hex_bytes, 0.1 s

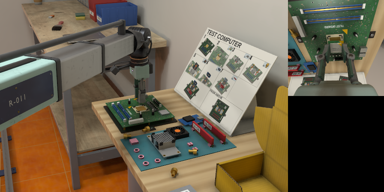R -18 558 1209, 1 100 1, -35 -1 94, 30. Base. Camera 628, 0 42 91, 100 1 0

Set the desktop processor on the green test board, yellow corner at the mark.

7FB7F2834800800800FFE800800800
